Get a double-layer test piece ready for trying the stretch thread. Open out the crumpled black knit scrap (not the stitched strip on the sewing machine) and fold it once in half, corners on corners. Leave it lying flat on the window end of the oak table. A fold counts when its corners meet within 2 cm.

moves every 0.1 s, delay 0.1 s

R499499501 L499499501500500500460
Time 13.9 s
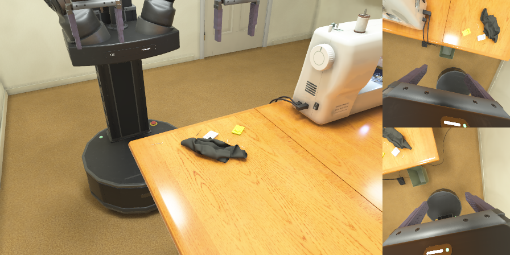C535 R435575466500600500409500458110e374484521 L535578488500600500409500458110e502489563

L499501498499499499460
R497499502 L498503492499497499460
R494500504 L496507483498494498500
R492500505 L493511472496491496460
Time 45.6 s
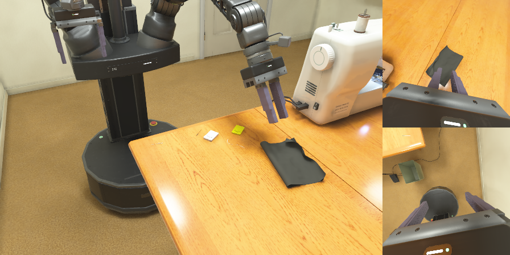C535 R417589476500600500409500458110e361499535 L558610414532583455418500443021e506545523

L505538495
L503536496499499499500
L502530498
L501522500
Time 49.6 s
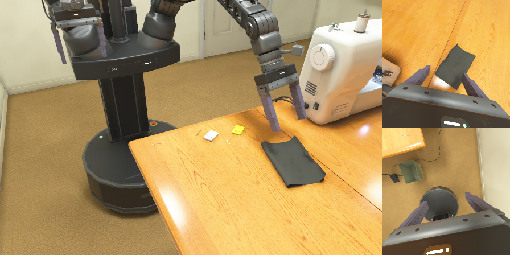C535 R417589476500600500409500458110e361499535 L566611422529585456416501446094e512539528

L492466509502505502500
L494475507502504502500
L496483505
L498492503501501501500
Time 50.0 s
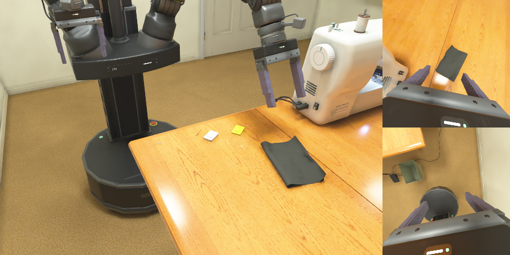C535 R417589476500600500409500458110e361499535 L563599425524587457412500452094e512535531

hold
hold
L500499501
L499498502
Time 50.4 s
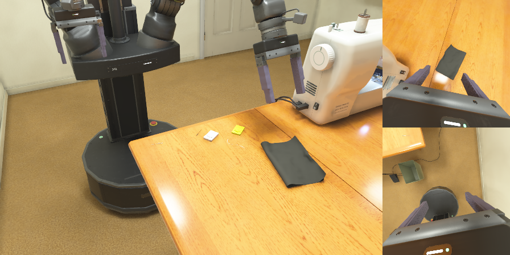C535 R417589476500600500409500458110e361499535 L563597425523588457412500453094e512535531

L498498506499500499500
L495499512498500499506
L491499522497500499500
L488498530497500498511
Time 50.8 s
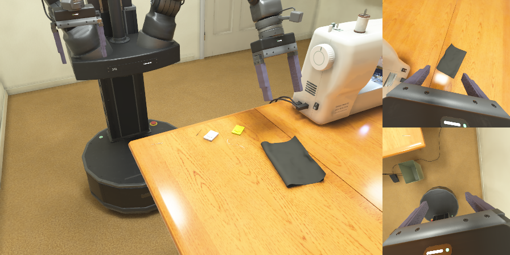C535 R417589476500600500409500458110e361499535 L561597430524586455412500453094e512526538

L486497534497499498500
L484499535497499499515
L485500536497500499500
L486500533497500498500
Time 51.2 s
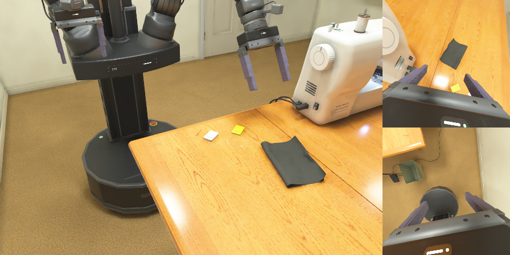C535 R417589476500600500409500458110e361499535 L555596445527583450412500452109e508511554

L489500524498500498500
L493500516499500499500
L497500508
hold
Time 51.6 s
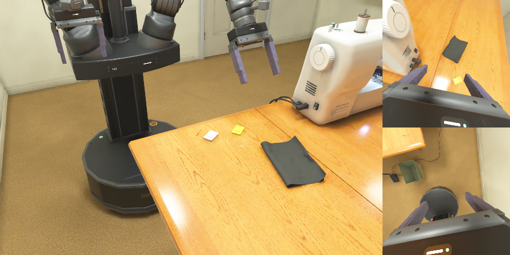C535 R417589476500600500409500458110e361499535 L552597453529581448412500452109e506507560

hold
hold
hold
hold
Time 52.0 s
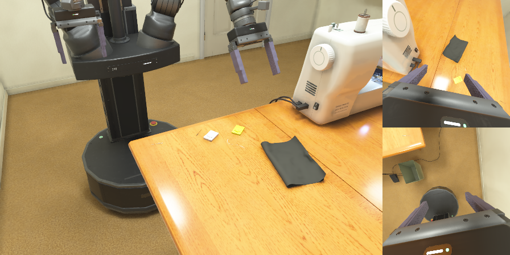C535 R417589476500600500409500458110e361499535 L552597453529581448412500452109e506506560

hold
hold
hold
hold
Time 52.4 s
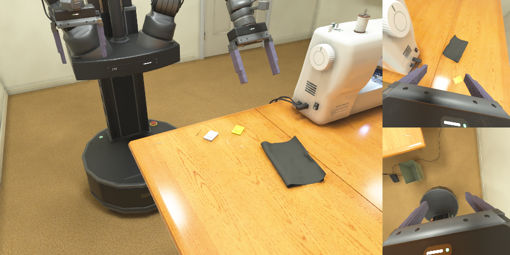C535 R417589476500600500409500458110e361499535 L552597453528581448412500452109e506506560

hold
hold
hold
hold
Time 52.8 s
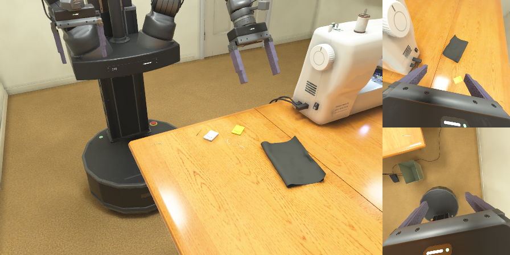C535 R417589476500600500409500458110e361499535 L552597453528581448412500452109e506506560

done
